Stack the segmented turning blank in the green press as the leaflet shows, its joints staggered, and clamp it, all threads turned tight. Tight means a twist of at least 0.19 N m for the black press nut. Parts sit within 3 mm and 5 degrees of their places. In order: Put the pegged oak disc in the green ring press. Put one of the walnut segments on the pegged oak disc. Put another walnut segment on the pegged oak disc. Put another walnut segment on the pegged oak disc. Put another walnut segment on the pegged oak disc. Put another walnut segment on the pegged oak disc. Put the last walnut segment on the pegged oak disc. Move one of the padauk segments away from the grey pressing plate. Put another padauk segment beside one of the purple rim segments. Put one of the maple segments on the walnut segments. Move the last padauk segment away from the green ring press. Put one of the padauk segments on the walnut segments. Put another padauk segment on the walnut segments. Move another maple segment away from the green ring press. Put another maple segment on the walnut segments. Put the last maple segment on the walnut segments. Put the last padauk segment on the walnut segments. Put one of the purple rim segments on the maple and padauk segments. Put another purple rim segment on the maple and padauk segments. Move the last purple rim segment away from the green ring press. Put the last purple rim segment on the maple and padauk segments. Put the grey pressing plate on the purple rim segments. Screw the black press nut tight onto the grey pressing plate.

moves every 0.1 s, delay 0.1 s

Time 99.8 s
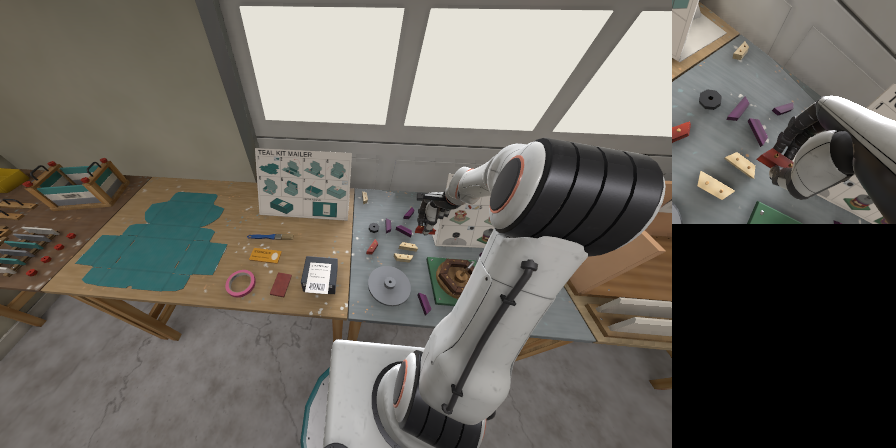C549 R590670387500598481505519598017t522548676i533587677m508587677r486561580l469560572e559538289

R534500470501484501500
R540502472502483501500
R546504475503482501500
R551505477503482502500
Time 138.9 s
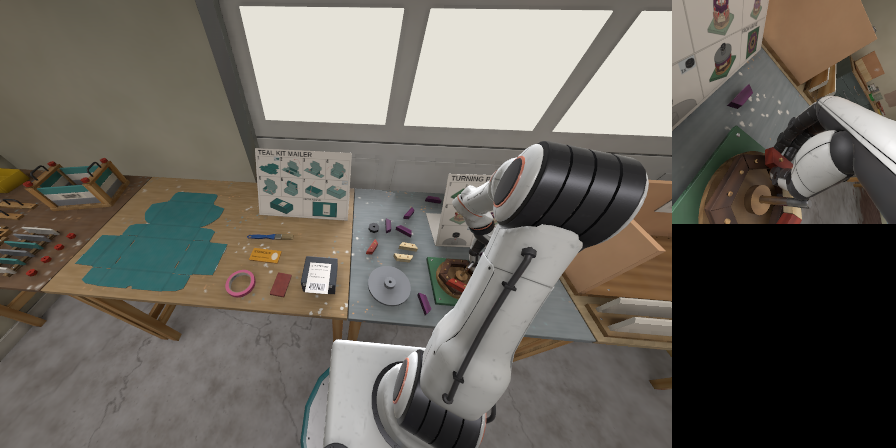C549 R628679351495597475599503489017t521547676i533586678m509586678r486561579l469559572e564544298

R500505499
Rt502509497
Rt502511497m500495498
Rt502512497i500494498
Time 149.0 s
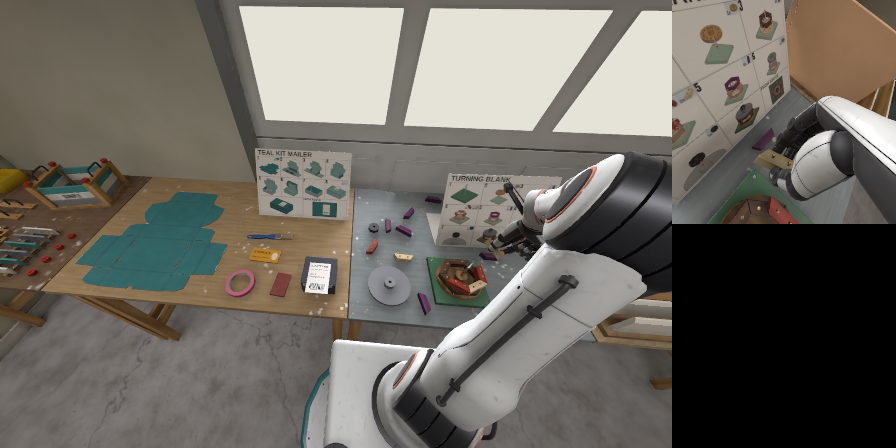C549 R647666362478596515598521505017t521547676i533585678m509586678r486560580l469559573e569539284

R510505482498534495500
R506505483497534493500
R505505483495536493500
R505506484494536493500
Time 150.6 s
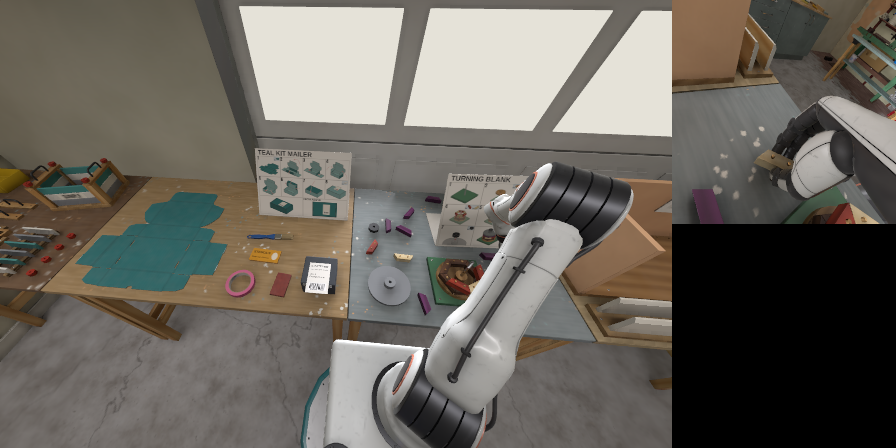C549 R657687348512599507552500415017t521546676i533584678m509586678r485561579l468559572e580556306

R498510501494500496500
R498514502493500496500t501511497i499495498
R499513501
R499509499t501510498
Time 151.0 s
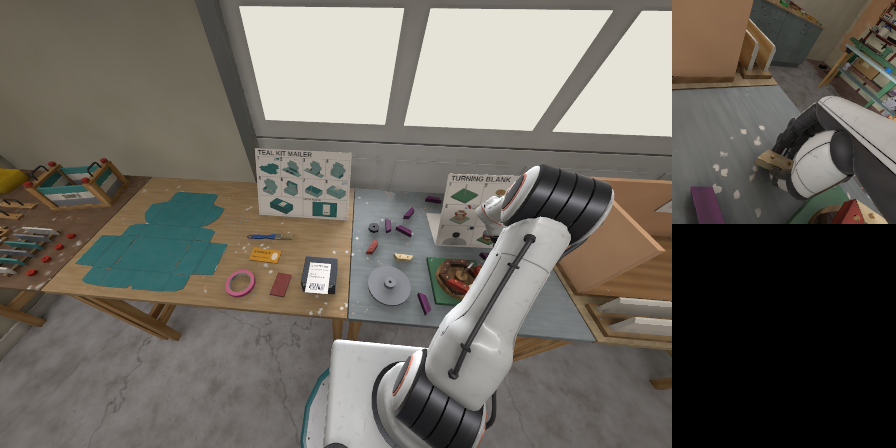C549 R657692348516599499552491415017t521546676i533584678m509586678r485561579l468559572e581562311

R499506499
hold
hold
R500499499
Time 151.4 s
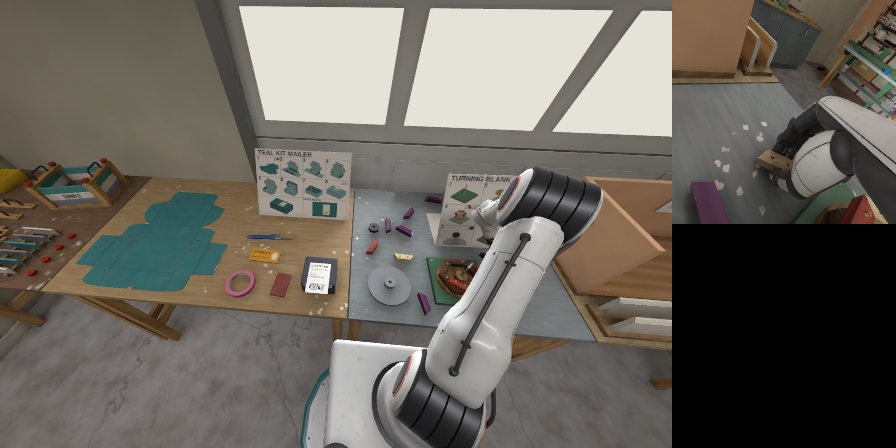C549 R657694348516599499552491415017t521546677i533584678m509586678r485561579l468559572e582563312

hold
hold
Rt501505499i500498500m500498500
R499498499t500499500i500501500m500501500
R499497499
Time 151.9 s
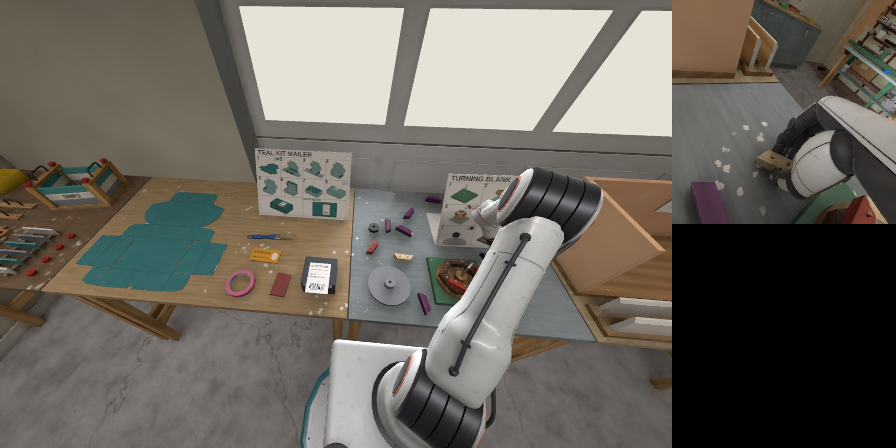C549 R657694348516599500552491415019t521545677i534585678m509586678r485561579l468559572e582563312

Rt500498500i500501500m500502500
R499494499t500498500i500502500m500502500
R499488499t500497500i500504500m500503500
R499478500t500494500i500508500m500507500r500500504l500499502
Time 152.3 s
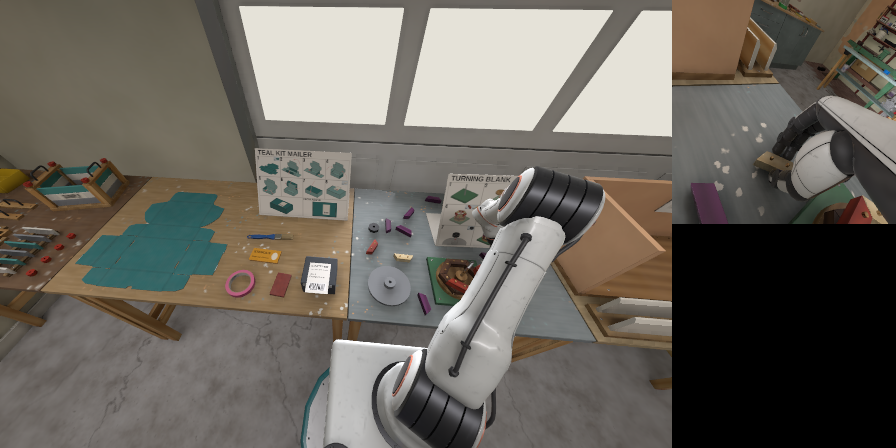C549 R657692348516599500552491415024t521542677i533587678m509589678r485561579l468559572e581561311

R498468500500499500500i500507500r500496508l501497507
R491460501500494501500t501497500r500498505l501498505
R483454503499487502500i500502500r500498507l501498508
R473464506498479503500r500499507
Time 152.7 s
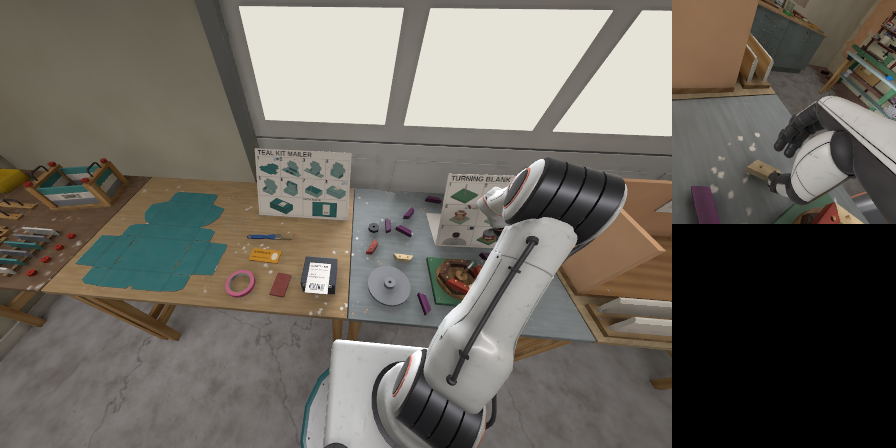C549 R653675349515599501561492421035t521538677i533594678m509595678r486558587l469556579e574551303

R463481509497471504500r500499506l501499505
R457493511496465505500
R455497512495464504500r500500501l501500502
R455499512495465504500
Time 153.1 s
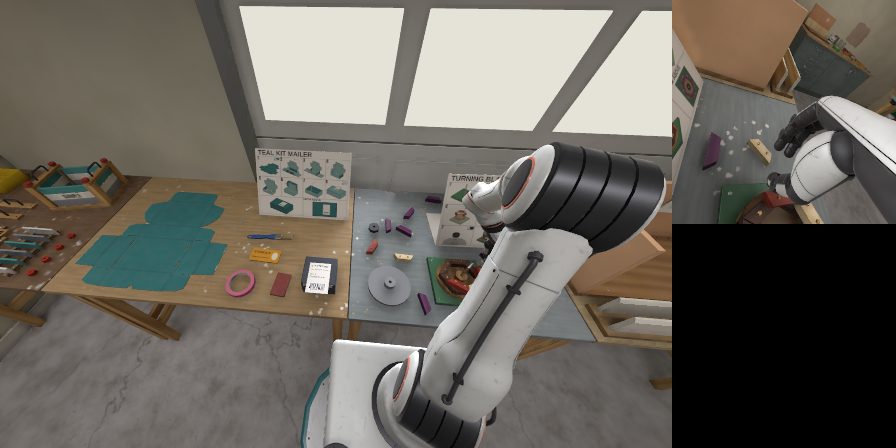C549 R636670354509600501591492459036t521537677i533595678m509595678r486557593l469555584e562541293

R454500512495464503500
R455500512494465503500
R454500513494465502500
R455499514495465501500
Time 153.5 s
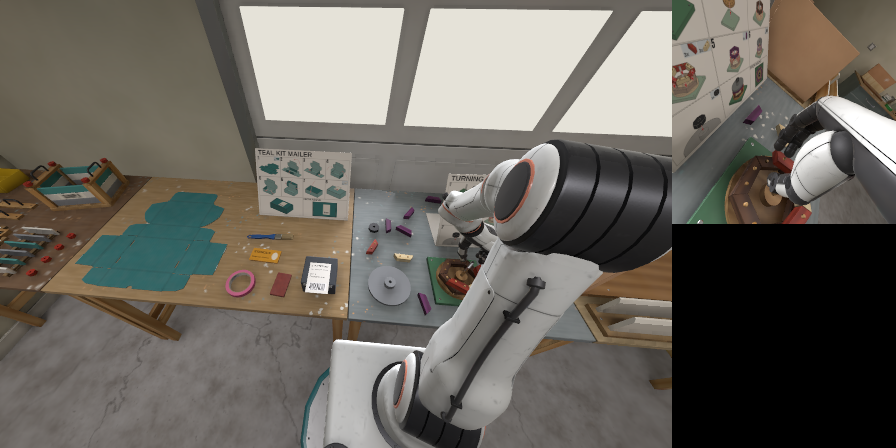C549 R615671359507600494599494512036t521537677i533595678m509595678r486557593l470555585e553535284

R455499513494464501500
R454500513494464500500
R455500513495465500500
R454500512495465499500
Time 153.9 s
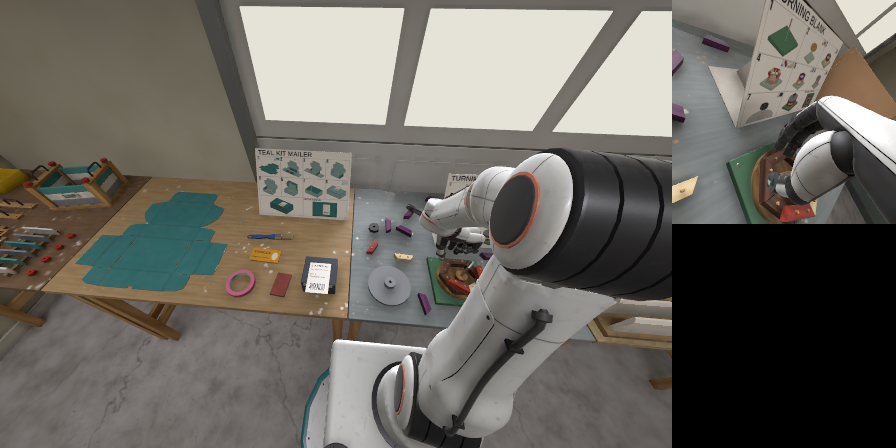C549 R596670365513599490578496562036t521537677i533595678m509595678r486557593l470555585e548533277

R454500512495465498500
R453502512496465497500
R453505513497464497500
R462512510498471498500
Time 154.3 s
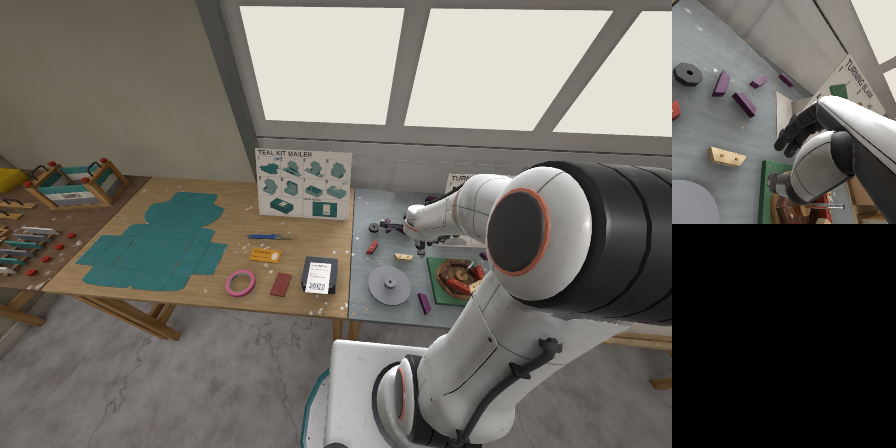C549 R576671370524597492535499594036t521537677i533595678m509595678r486557593l470555585e545532273

R475521507499480499500
R486525504500488500500
R493523503500494501500
R497516502
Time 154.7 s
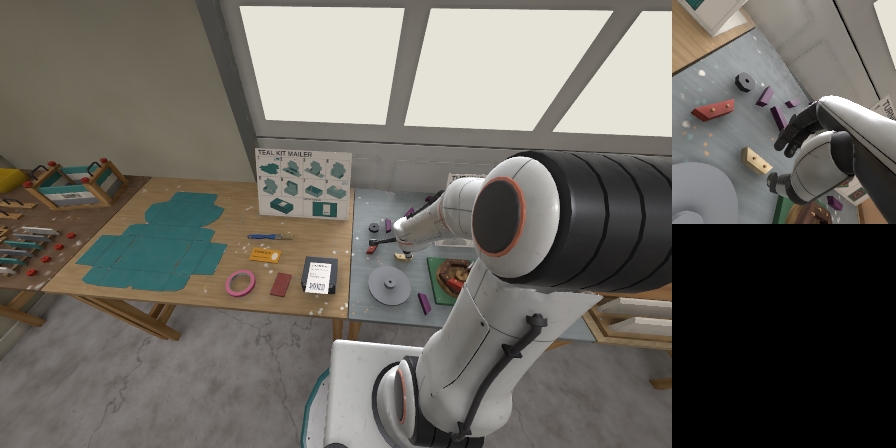C549 R568681372528596495514501599036t521537677i533595678m509595678r486557593l470555585e545534281

R500507501
R500501500
hold
hold
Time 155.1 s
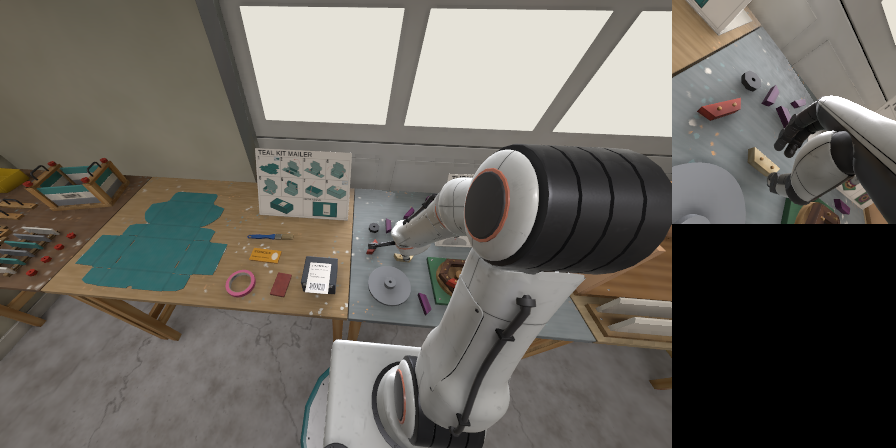C549 R568683372527596496514500599036t521537677i533595678m509595678r486557593l470555585e545534283

hold
hold
R502499500
hold
R501500499
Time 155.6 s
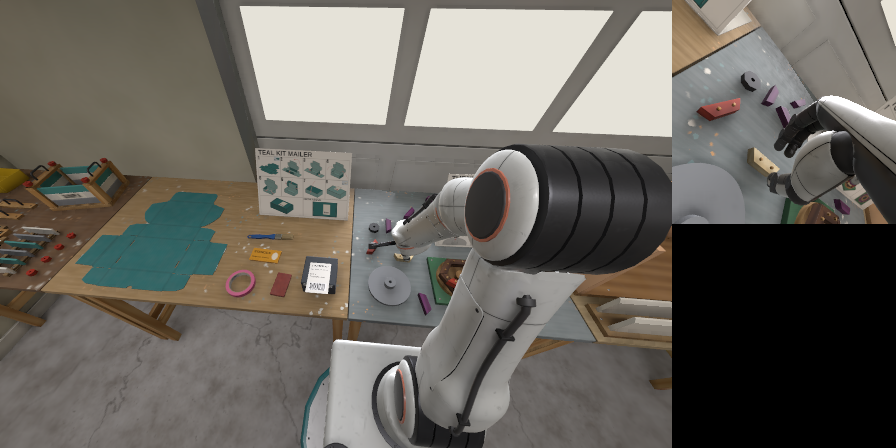C549 R568683372527596496514500599036t521537677i533595678m509595678r486557593l470555585e546534283

hold
hold
R498510501501499499500t500502500i500499500m500499500
R496520502t500505499m500498500l500501499
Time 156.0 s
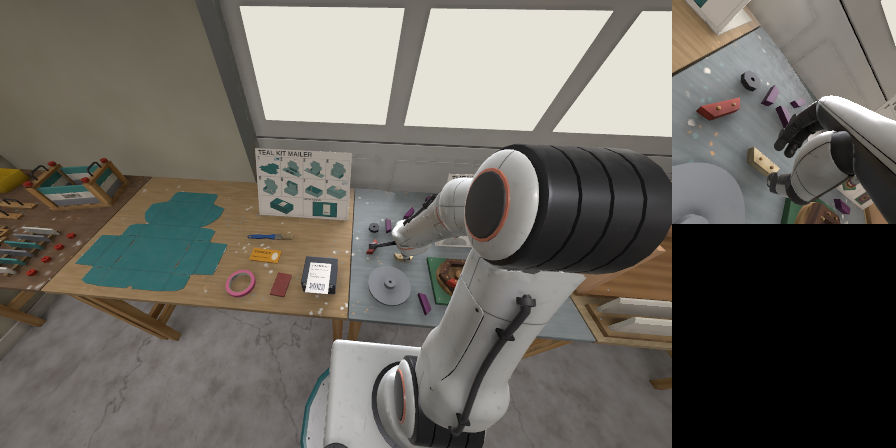C549 R568685373527596496514500599035t521538677i533595678m509595678r486557593l470555585e546535285

R496523501t500501500i500499500m500499500l501500500
R498518500
R500514499t500499500
R500509499
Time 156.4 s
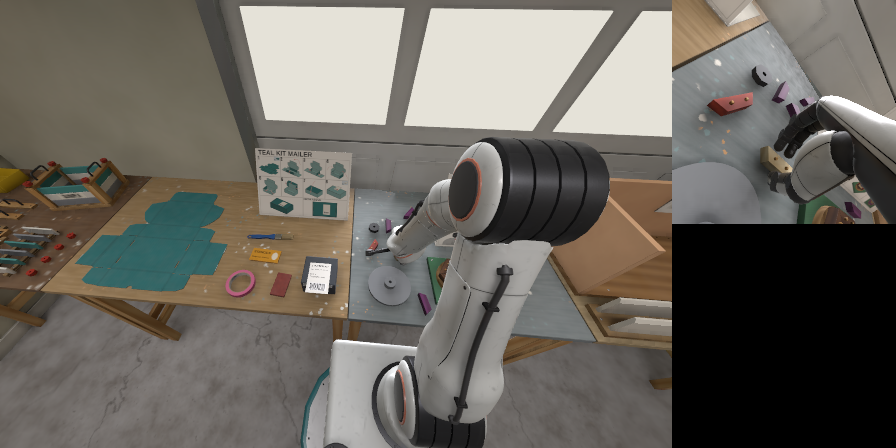C549 R567694373528596496514500599033t521539677i533594678m509594678r486557593l470555585e546539294

R500504499
R500501499
hold
hold
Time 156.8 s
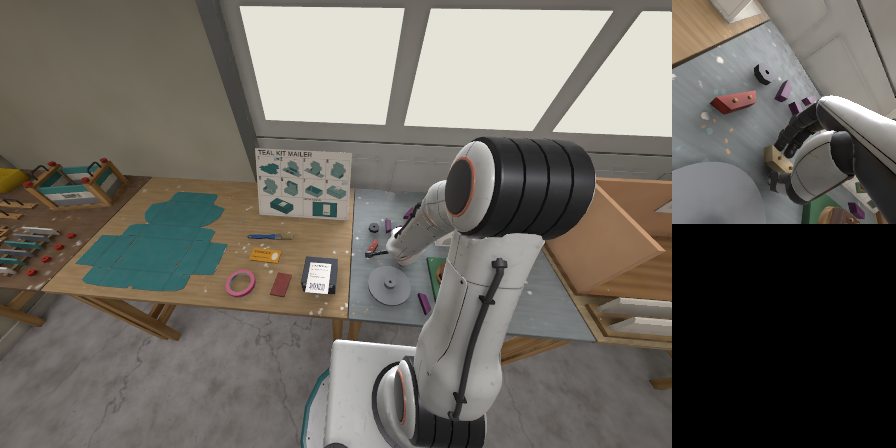C549 R567695373528596497514499599032t521540676i533593678m509594678r486557593l470555585e546539295

Rt500505500i501496500m500494500
R500500499t500510500i501490500m500490500
Rt500503499i500499500m500499499
Rt500507498i499497499m500497498r500500497l500501497
Rt501512497i499495499m499495498r500500496l501500496
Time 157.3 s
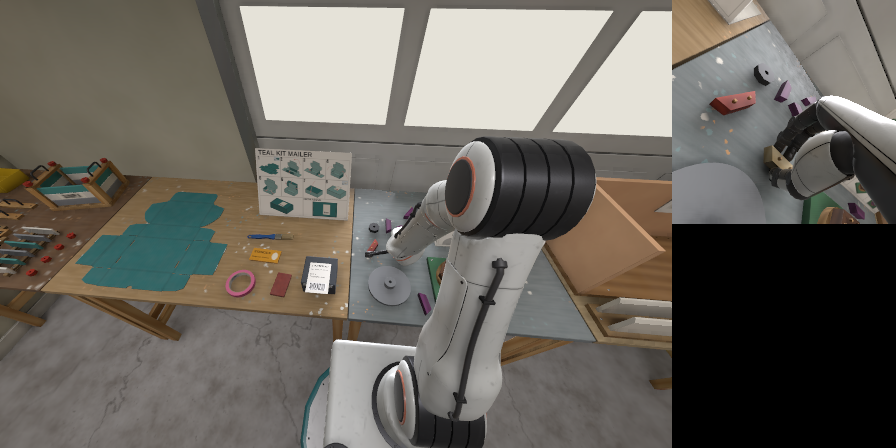C549 R567695373528596497514499599021t521546676i534588678m509589677r486557593l470555585e546539295

Rt501514496i499493498m499493498r500500496l501501496
R503492498t501512497r500500496l501501496
R506479497500501500500i499493498m500494498r500500496l501501496
R514468497500503500500t501510497i499494498r500501496
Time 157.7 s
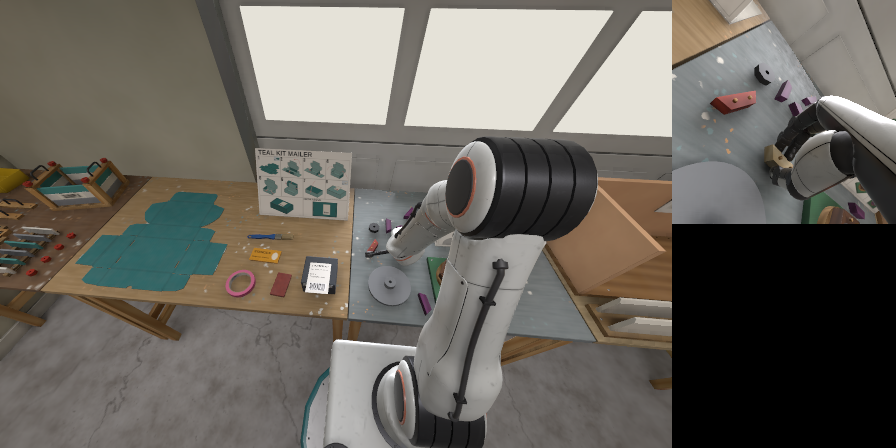C549 R568692373528596497514499599017t522549676i533588677m509587677r486557588l470556579e546537291

R526465495500506500500t501509498i499495499m500495499r500501496l500501497
R536469493499509500500t501510497m500495498r500501496l500501497
R543475492499510500500t501512497i499494499m500494498r500501496l500501497
R546482492499511500500l500501497
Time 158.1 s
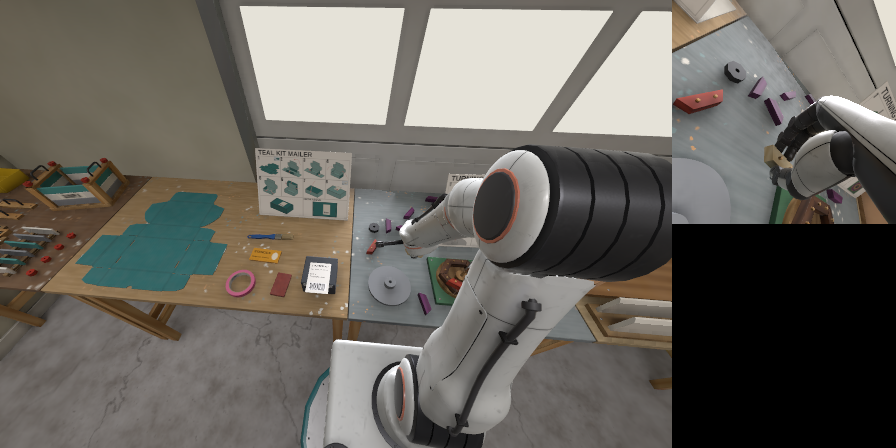C549 R579679371527596494524499597017t522548676i533588678m509587677r486558583l470558575e548533278

R548487491500512500500t501513496i499493498m499493497r499502498
R548488491500512499500l500501499
R548489490499512499500
R549489491499512499500r500502499
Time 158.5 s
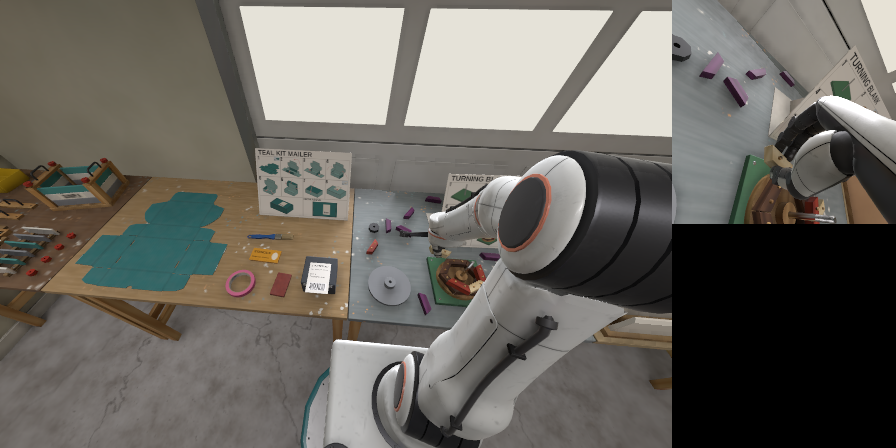C549 R599673367525596490540499592017t522548676i533587678m509586677r486560580l469559572e551533276

R549490491499512499500
R542493492500511499500
R532498494500508499500
R520500496500505498500
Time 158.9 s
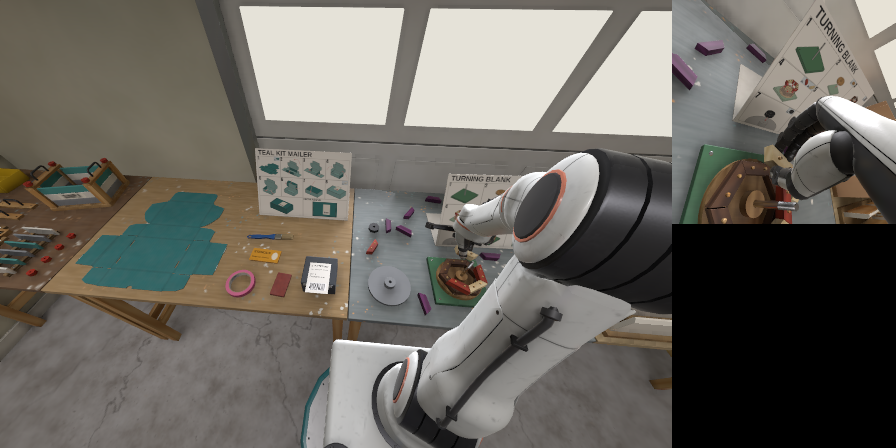C549 R618670364522597486554500584017t522548676i533587678m508586677r486561580l469559572e555534278

R509500498
hold
Rt500508498i500496499m500496499
hold
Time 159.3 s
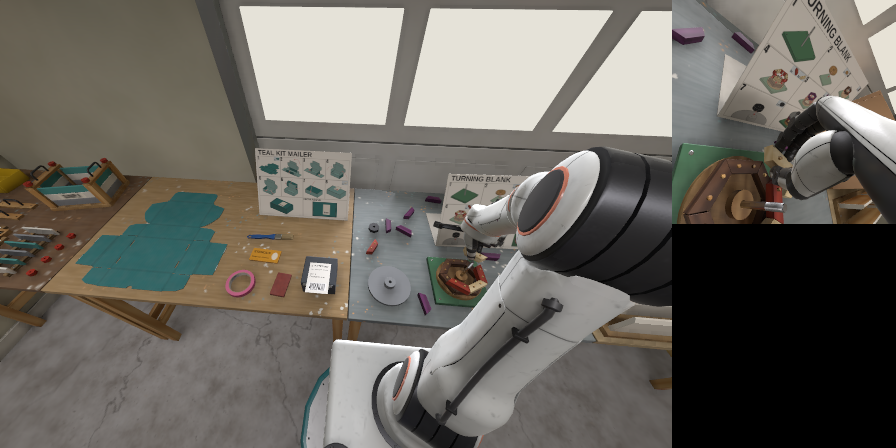C549 R622670363523596485557499582017t522548676i533587678m508586677r486561580l469559572e556534279

hold
Rm500495498
R499499500
hold
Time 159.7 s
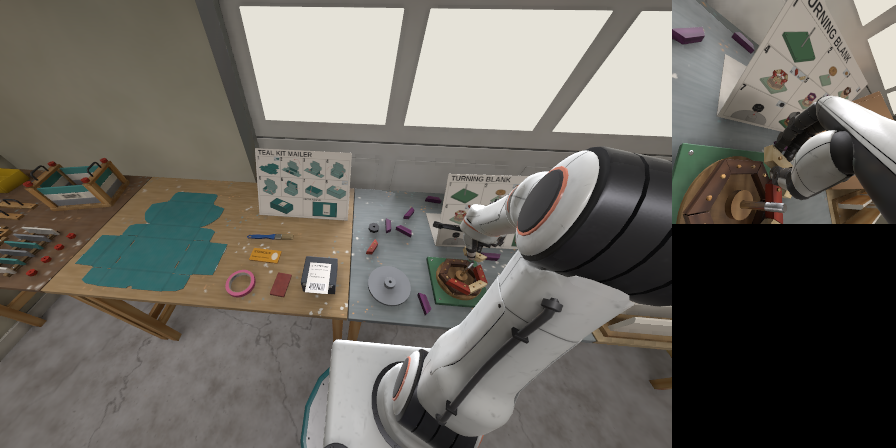C549 R622670363523596485557499582017t521548676i534587678m509587678r486561580l469559572e556534279

hold
hold
R497507498501498499500
R495514496501496499500
R495516496501497499500t500510498i499495499
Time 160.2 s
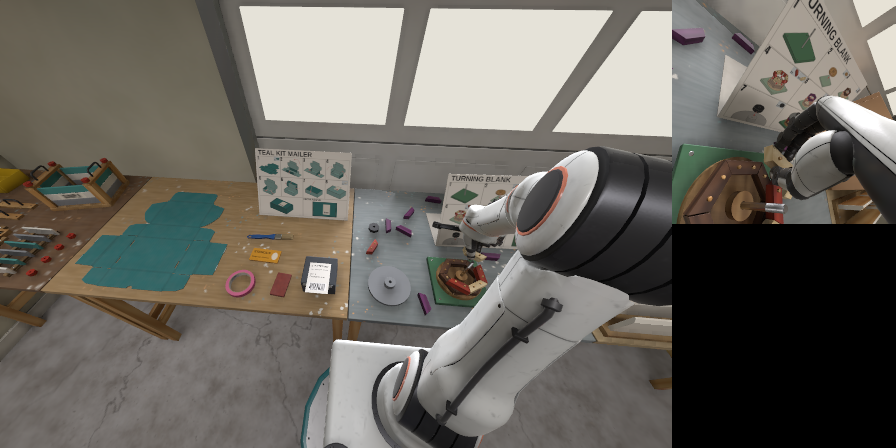C549 R621672363524596486555498584017t521548676i534587678m509587678r486561580l469559572e556535280

R497513498t500508498i499496499
R498510498
R499506498
R499504498
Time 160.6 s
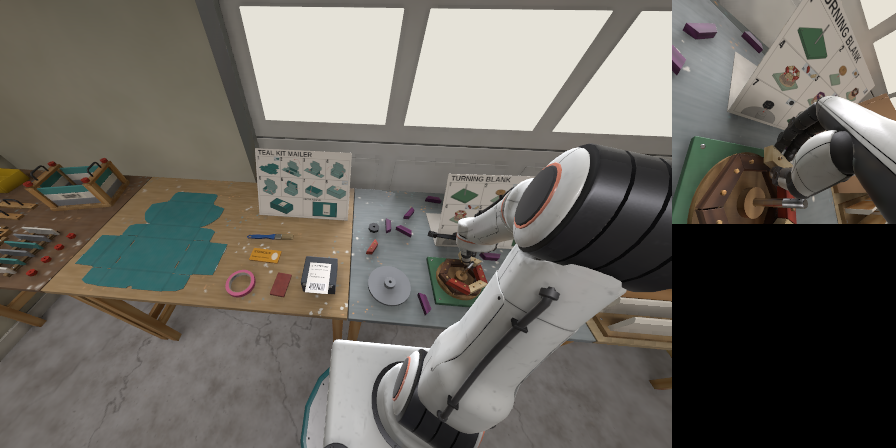C549 R620678362525596487554498584017t521548676i533587678m509587678r486561580l469559572e558536282

R499503499
R500504499
R500506499
R500505499t501510497i500496498m500495498
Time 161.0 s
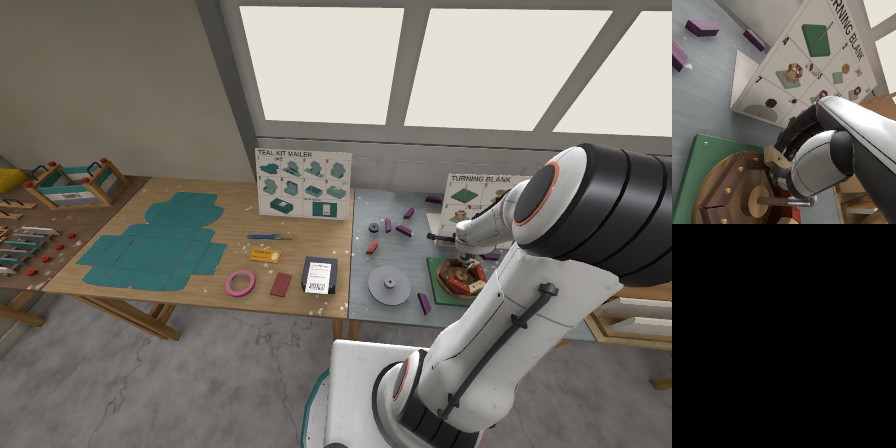C549 R620680362525596487554498584017t521548676i533587678m509586678r486561580l469559572e559536284

Rt501509497
R500500500i500496499
hold
Rt501508498i499497499m500496499
Rt500504499i500499499m500498499
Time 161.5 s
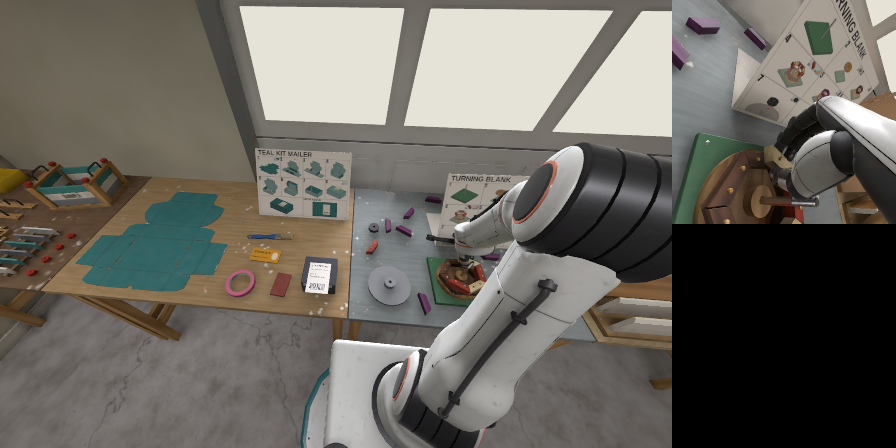C549 R620681362525596487554498584019t521547676i534587677m509587677r486561580l469559572e559536284

R500499499t500501500i500501500m500501500
Rt500499500i500501500
R500499500t500498500i500502500m500502500
R501497501t500498500i500502500m500502500
R501495501t500496500i500504500m500504500
R500491500i500502500
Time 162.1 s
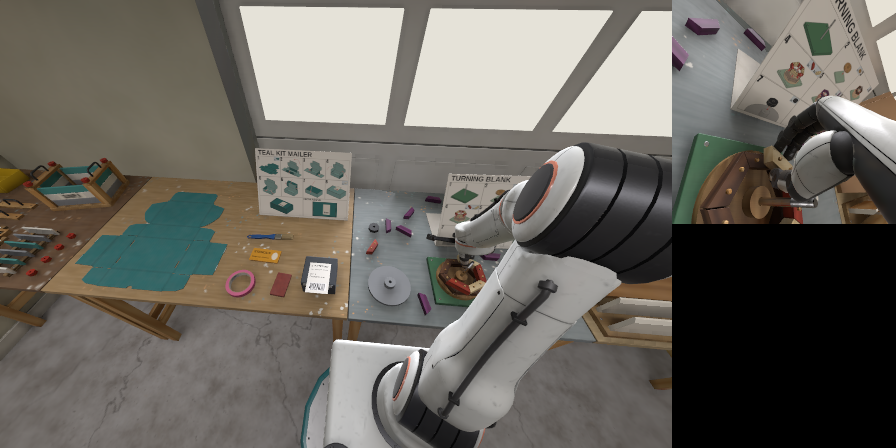C549 R620680362525596487554498584025t521544676i534590677m509590677r486561580l469559572e559536284

R500487500
R500481499t500499500i500501500m500502500r500499502l500499502
R500476499t500498500r500500505l501496504
R500473498500500501500i500502500r500498505l500499506
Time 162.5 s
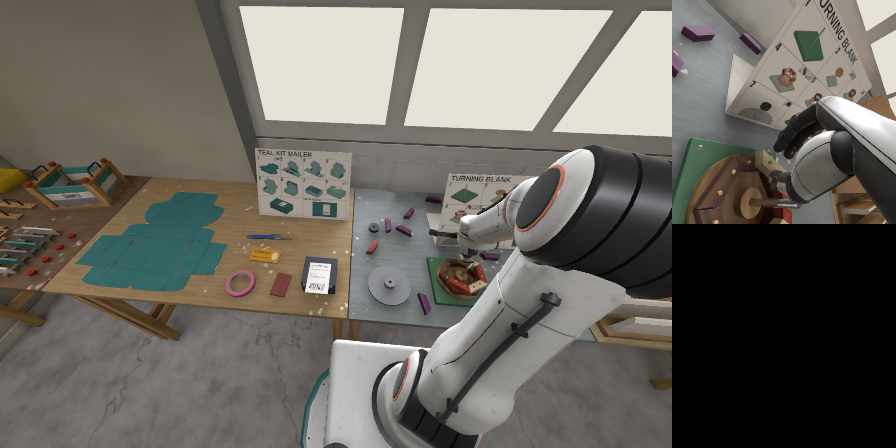C549 R620672362525596487554497584030t521541676i534592677m509593677r486561582l469557574e556534278

R501473498499499502500t501498500r500495506l501499504
R502479497498497503500r500496506l500501505
R504486498498496503500r500498505
R505493498498496503500l500500502
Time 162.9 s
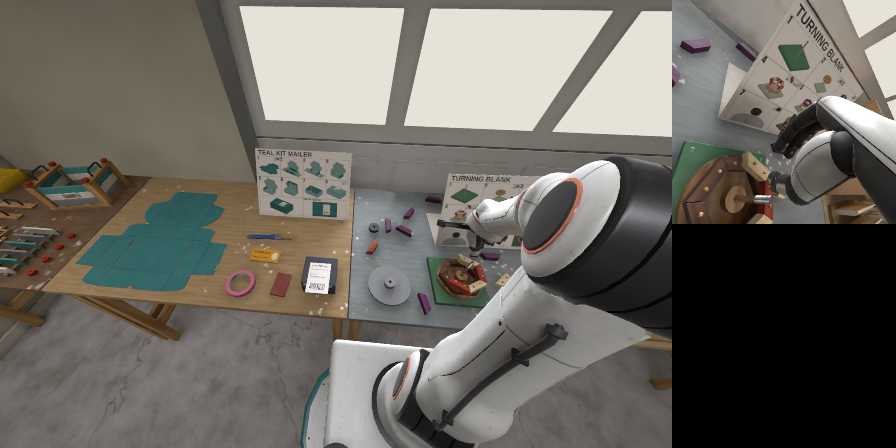C549 R622663362523596487551500586032t521539676i534593677m509593677r486556590l469557581e553532272

R505498498498496504500r500500503l501500502
R505500498498496504500
R506501498498495504500r500501502l501500502
R505502498498495504500l500499501
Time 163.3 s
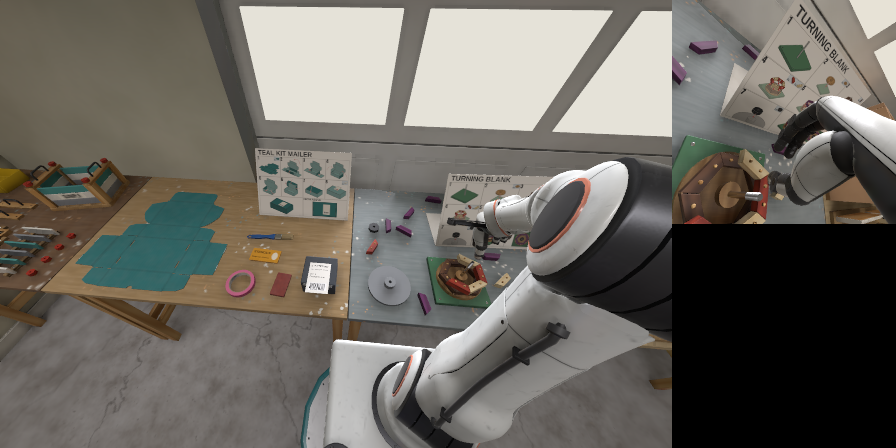C549 R624662361519597485545505589032t521539676i534593677m509593677r486556593l470557583e555533272

R506502498498495504500r500501501l500499501
R507503498497495504500
R508503498497494505500l501499501
R509505497497492506500
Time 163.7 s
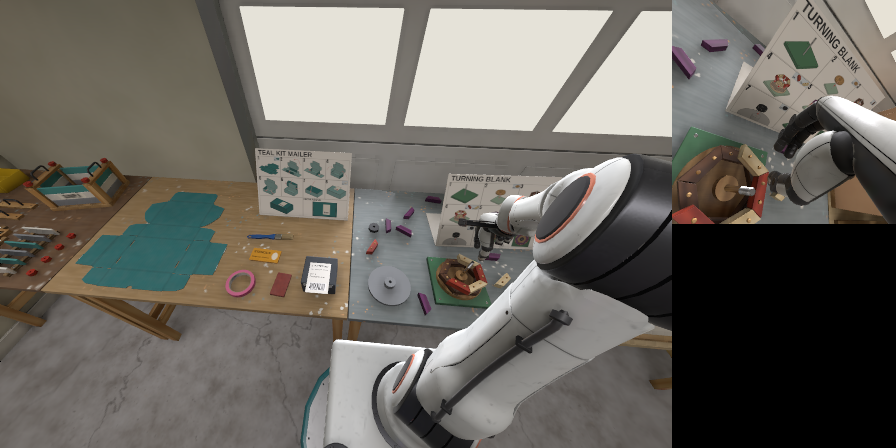C549 R627664360514597482537512592032t521539676i534593677m509593677r486557594l470556584e558534275

R513506497497489507500
R517508496496486509500
R521509495495483510500
R525511493496480511500
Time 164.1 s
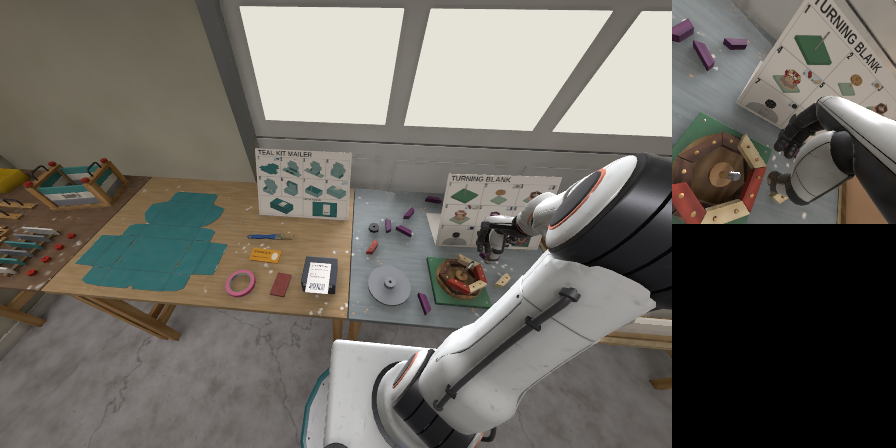C549 R634668358506597477516522596032t521539676i534593677m509593677r486557594l470555585e569538281

R529514492497476512500
R532515490500474513500
R532516489503475514500
R531515488505476514500
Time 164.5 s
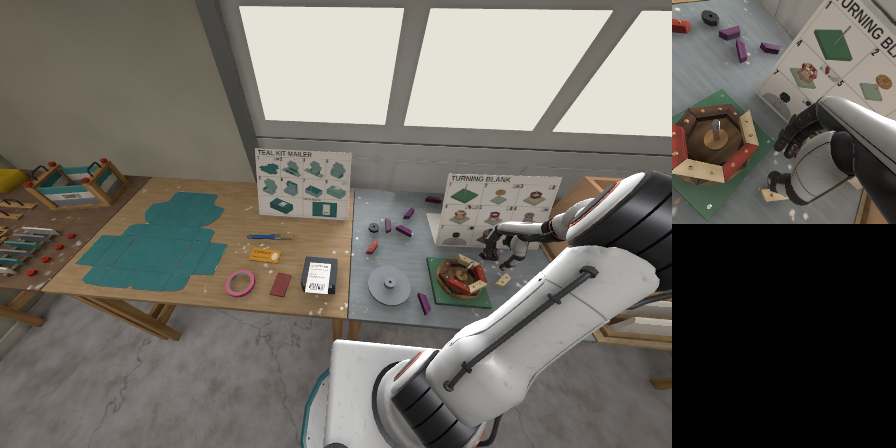C549 R646674355496597477475521594032t521539676i534593677m509593677r486557594l470555585e589551288

R529514488506478514500
R526514489506481514500
R519516492504486511500
R512516494501491508500
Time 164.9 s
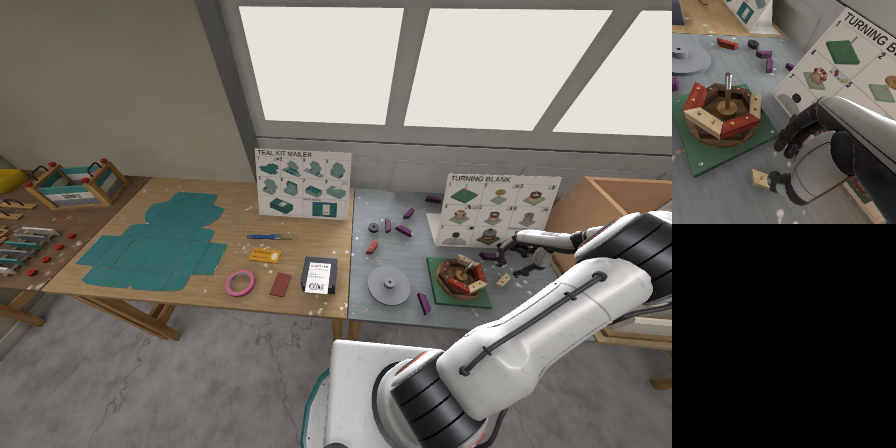C549 R656680351483597483446505584032t521539676i534593677m509593677r486557594l470555585e608571292

R504510496500495504500
hold
R499499499
hold
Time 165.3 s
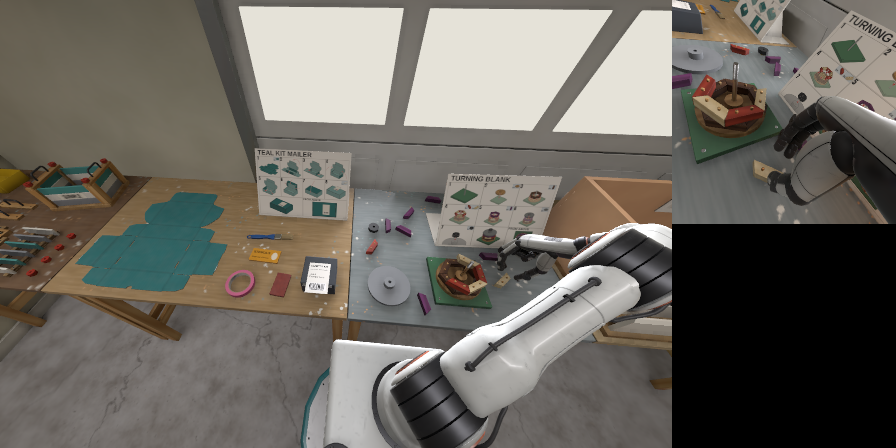C549 R658683351480596483442503581032t521539676i534593677m509593677r486557594l470555585e611577293

R500501498
R504510496499500499500
R508519494
R505522496
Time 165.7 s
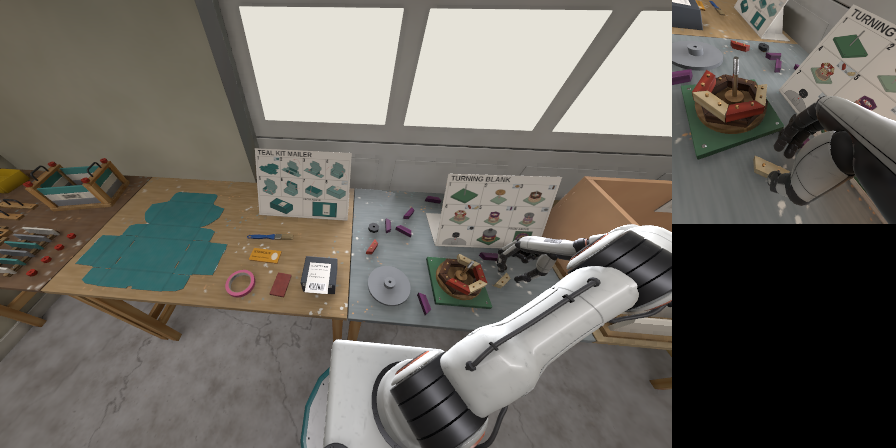C549 R660687349481596482442504581032t521539676i534593677m509593677r486557594l470555585e613580293

R501519498500500499500
R499513500
R499508499
R499504499
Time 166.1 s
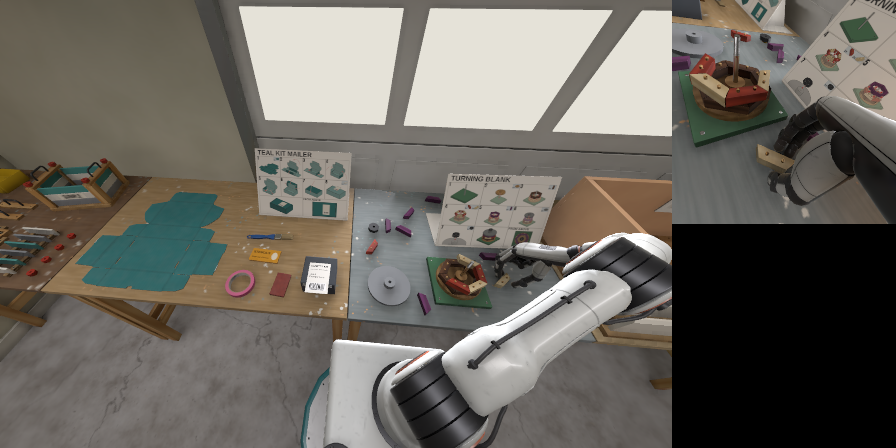C549 R660694349481596481442504581032t521539676i534593677m509593677r486557594l470555585e614584294

hold
Ri500500501m500501501
hold
Rt500502500i500498500m500498500
Rt500508500i500494499m500495500
Rt500510501i500494500
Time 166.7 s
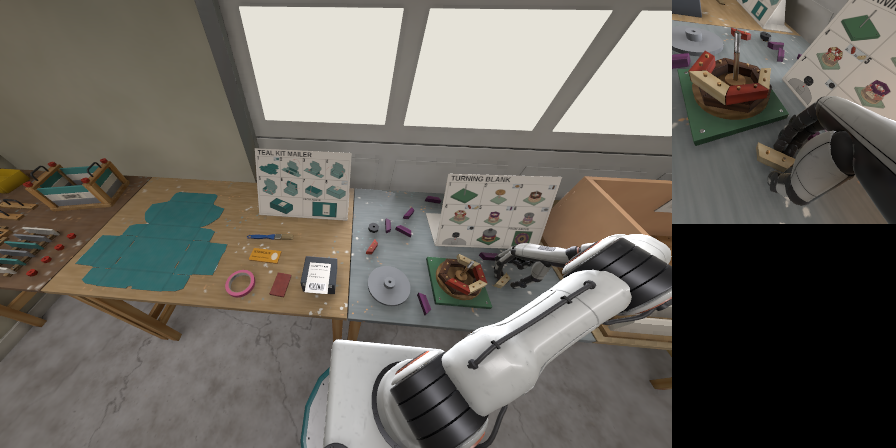C549 R660695349482597482442504581030t522541676i534592678m509592678r486557594l470555585e614584294

Rt500503500m500495500
Rt500504500i500496500m500495500
Rt500502500i500499500m499500500
Rt501509498i499497499m499499499r500500498l500500498
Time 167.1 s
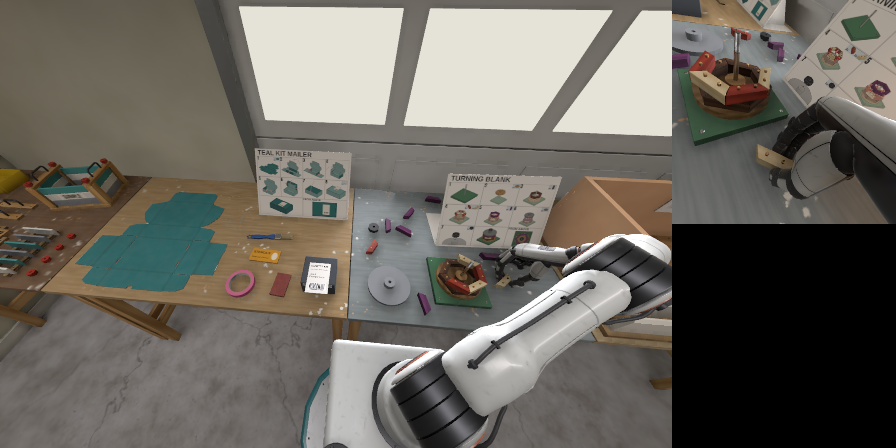C549 R660695349481597482442504581019t521546677i534587678m509587678r486557594l470555585e614584294

R499499499t501514496i499495498m500496498r500500496l501500496
R499495499t501516495i499493498m500494497r500500496
R496482500500499500500r500500496l501501496
R491468500500497500500i499492498m499492497r500500496l501501496
